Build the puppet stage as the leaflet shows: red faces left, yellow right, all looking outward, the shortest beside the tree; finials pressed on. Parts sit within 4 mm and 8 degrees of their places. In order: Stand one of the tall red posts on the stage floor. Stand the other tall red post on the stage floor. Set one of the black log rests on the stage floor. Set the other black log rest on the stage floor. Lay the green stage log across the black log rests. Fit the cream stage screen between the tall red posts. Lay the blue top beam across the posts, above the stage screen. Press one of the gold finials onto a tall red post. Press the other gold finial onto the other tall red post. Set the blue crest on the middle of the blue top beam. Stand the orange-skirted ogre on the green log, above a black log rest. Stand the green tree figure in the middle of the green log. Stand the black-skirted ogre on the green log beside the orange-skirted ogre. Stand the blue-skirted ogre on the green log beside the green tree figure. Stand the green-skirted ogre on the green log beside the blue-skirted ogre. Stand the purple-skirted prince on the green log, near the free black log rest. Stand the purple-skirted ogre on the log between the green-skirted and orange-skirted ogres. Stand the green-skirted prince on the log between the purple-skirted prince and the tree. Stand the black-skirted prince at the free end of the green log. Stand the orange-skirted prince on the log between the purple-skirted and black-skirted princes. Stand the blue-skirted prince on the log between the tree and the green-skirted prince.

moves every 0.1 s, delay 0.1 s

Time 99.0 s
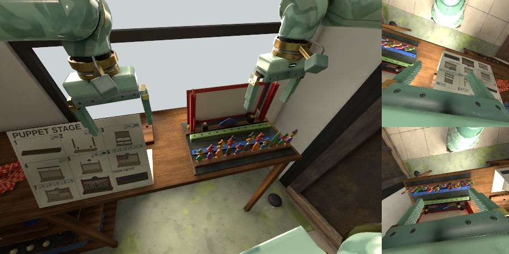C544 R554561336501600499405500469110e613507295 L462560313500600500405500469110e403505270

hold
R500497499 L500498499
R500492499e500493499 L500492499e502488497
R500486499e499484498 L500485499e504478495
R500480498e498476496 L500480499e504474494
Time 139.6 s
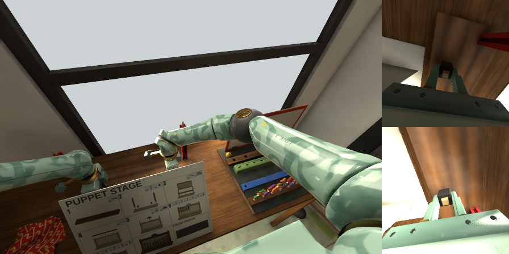C544 R479659339500600499468501595029e539566322 L410658316501600500467500595029e387555266

R501505499 L500504499
R501505500 L501504499
R500504500 L501504499
L500502500
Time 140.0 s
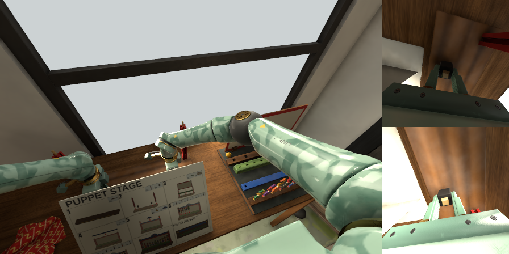C544 R480661339500600500468500595029e538568321 L410660316501600500467500595029e388557267

hold
L500500500
hold
R500500500
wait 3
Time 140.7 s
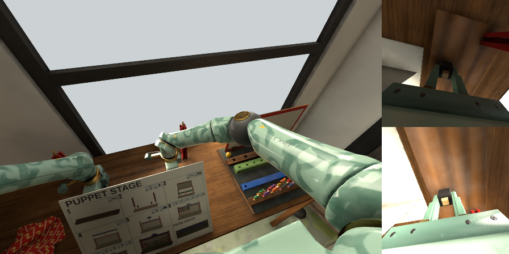C544 R479661339500600500468500595029e538568321 L410661316501600500467500595029e388558267

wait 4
R500500500500500500525 L500500499500500500525
hold
hold
hold
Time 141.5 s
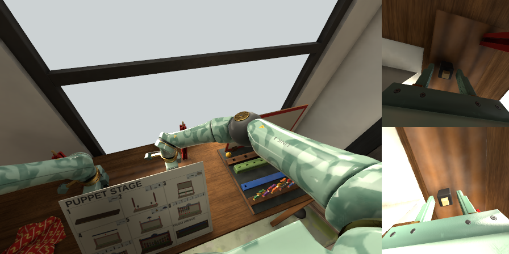C544 R479661339500600500468500595054e538568321 L410661316501600500467500595054e388558266

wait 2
R501485499 L500487500
R501469499 L500474500
R500456499 L501463499
R500448499 L501456499
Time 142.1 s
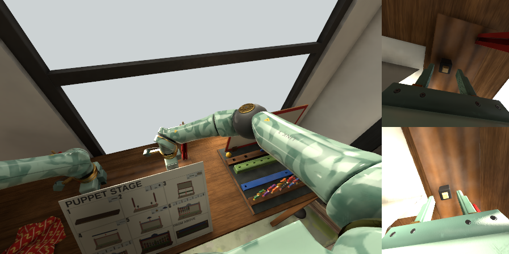C544 R480652339500600500468500595054e540563323 L410653316501600500467500595054e386554265

R501444500 L500453500
R503445500 L500455500e493470494
R514450501 L501461499
R527457504 L501470499
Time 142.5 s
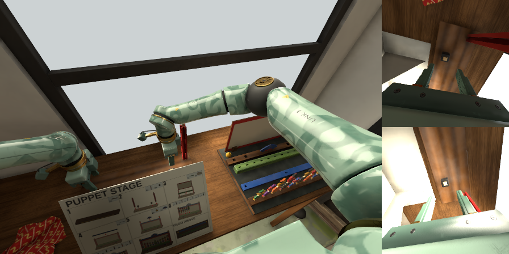C544 R481628339500600500468500595054e546548327 L410633316501600501468500595054e382541262

R540469507 L501484499
R549480508
R554489509499501500500 L500499500500500501500
R555494510
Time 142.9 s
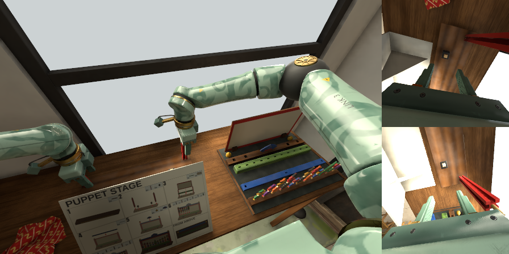C544 R502616343499600500468500595054e569536328 L410627316500600500467500595054e380536261

R556497510
R556499509
R555499509 L500500500
R555500509
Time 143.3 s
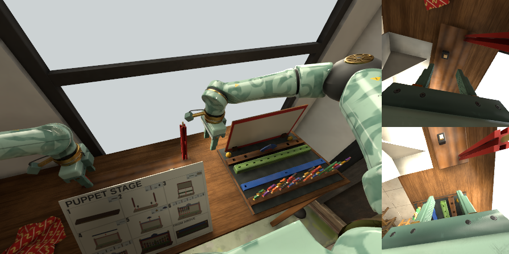C544 R523615347499600500469500595054e585535324 L410627316500600500467500595054e380536261

R555500510500501499500
R555501510
R555501509
R555500509
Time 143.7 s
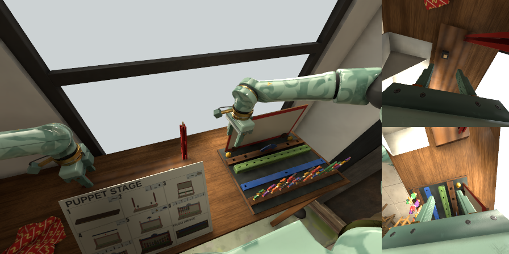C544 R548615351499600500469500595054e602535315 L410628316500600500467500595054e380536261

R555501509
R554503509
R554504509
R554506509501501499500
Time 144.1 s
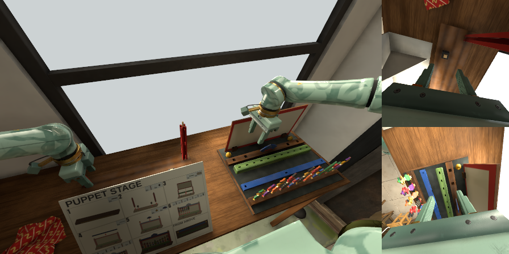C544 R572616355499600499469500595054e614536305 L410627316500600500467500595054e380536261

R553510509
R552514509
R550519509
R546525509
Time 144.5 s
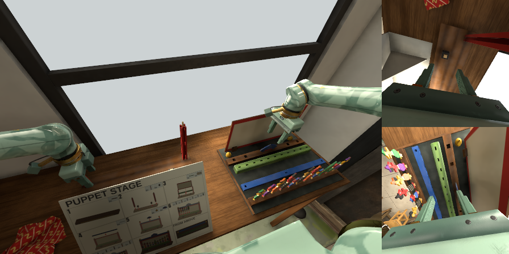C544 R595622359500600500470500595054e620539298 L410627316500600500467500595054e380536261

R539533507
R530540506e490512511
R518540504501501500500e488513513
R507534502
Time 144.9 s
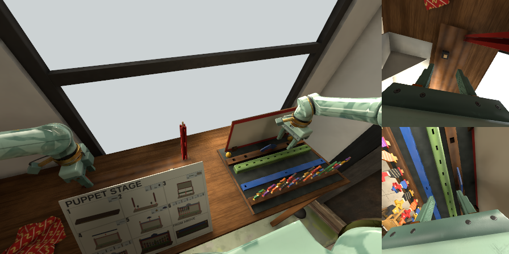C544 R611637362500600500470500595054e618544300 L410627316500600500467500595054e380536261

R501520500
hold
R499500499
hold
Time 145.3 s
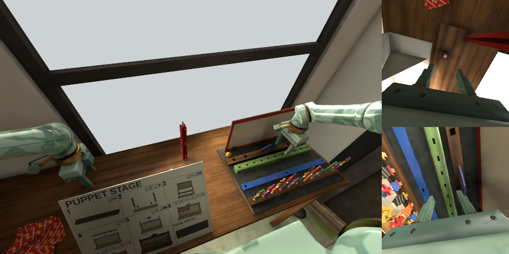C544 R612644362500600500471500596054e615548303 L410627316500600500467500595054e380536261

hold
hold
hold
R499500500
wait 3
R499514499499500500493
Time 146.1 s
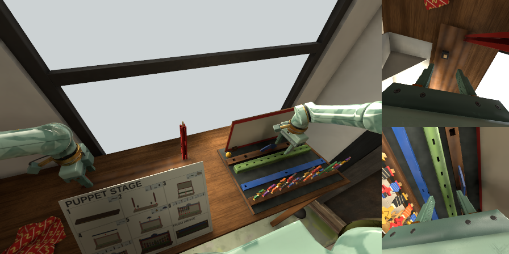C544 R612645362500600500471500596054e615548303 L410627316500600500467500595054e380536261

R499528499
R498533499
R498531499
R499518499
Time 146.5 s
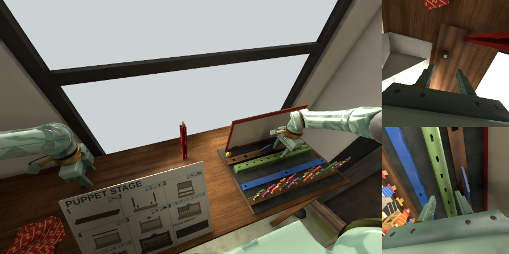C544 R612655362500600499471501596047e611554306 L410627316500600500467500595054e380536261

hold
hold
hold
R500500500
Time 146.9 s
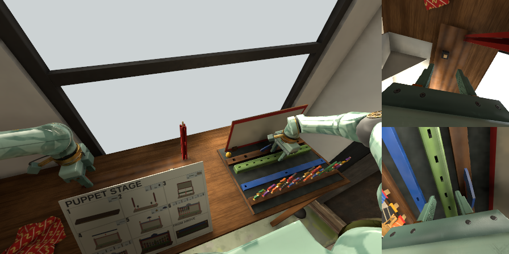C544 R611659362500600499471501596047e609557308 L410627316500600500467500595054e380536261

R500507500
R500518500500499500500
R500523500
R500520500
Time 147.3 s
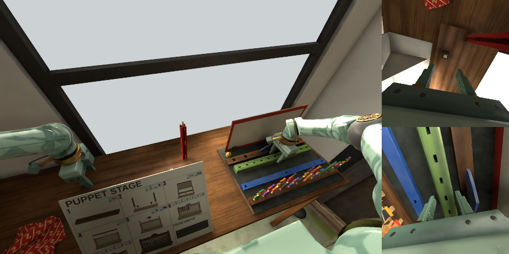C544 R611665362500600499470501595047e606561308 L410627316500600500467500595054e380536261

R500513500
R500505499
hold
hold
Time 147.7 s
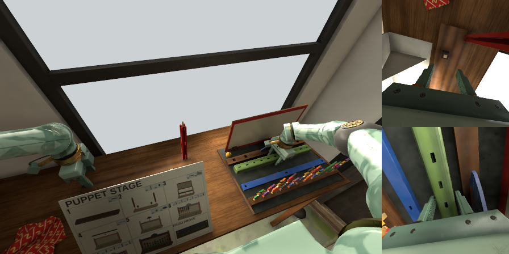C544 R611669362500600499470501595047e602566309 L410627316500600500467500595054e380536261

R500500500
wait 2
R500498500500500499460
R500498501500500499460
R500498501500500500490
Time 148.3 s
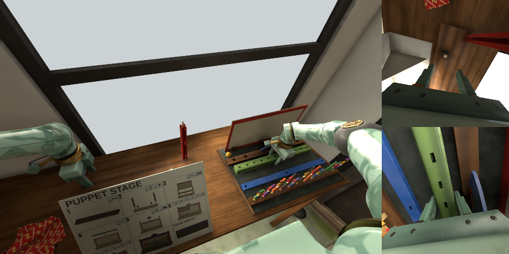C544 R611669362500600499470501595037e602566309 L410627316500600500467500595054e380536261

R500498500501500500490
R501498500501500500490
hold
hold
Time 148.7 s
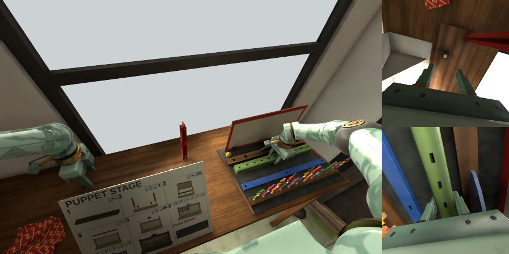C544 R612669362500600500470500595038e603566309 L410627316500600500467500595054e380536261

hold
R499485500 L498488501500502500540
R498469499500501500500 L494475503500505500540
R493458497499502500500 L488466508500509500539
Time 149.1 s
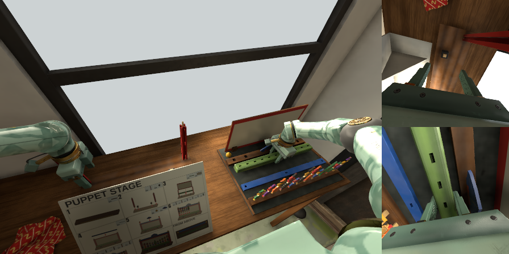C544 R611665362500600500470500595038e604564309 L409624317500600500470500595086e380535260

R485452496499503500500 L482462513500512500500
R475453495500503500500 L478462516500514500500
R468459493499503501500 L476463518500515500500
R462464493499503501500 L474464519500514500500
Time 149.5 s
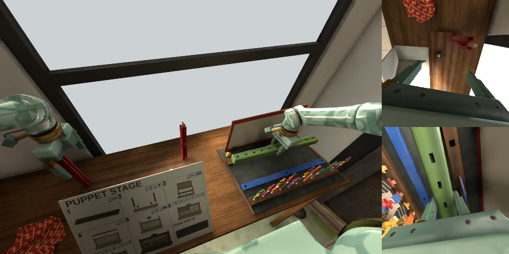C544 R603646361501600500474500597038e614549305 L401607323500600500489500599110e379530258

R457469493499504501500 L474466519500513500500
R454474492500504500500 L479472516500510500500e507492508
R452477491500504500500 L484479512500506500500e507492507
R451481491499504501500 L491488506500503500500
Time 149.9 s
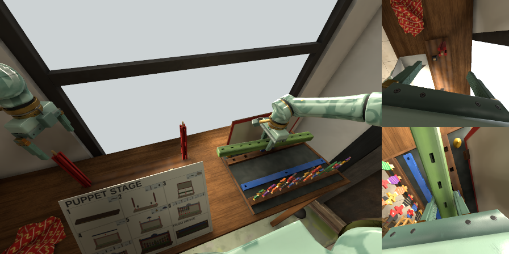C544 R584633358501600500480500598038e615542304 L391594331501600500506500600110e381526260

R450484491499504501500
R449485491500504501500
R449487490500504501500
R450489490500504500500
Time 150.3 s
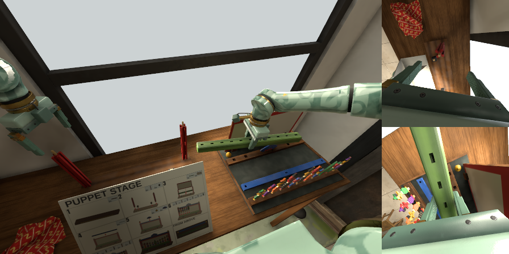C544 R559626354501600500488500599038e608539311 L390592332501600500508500600110e382525261

R449490491500504501500
R449492491500504501500
R448492490500504500500
R448493490500504500500
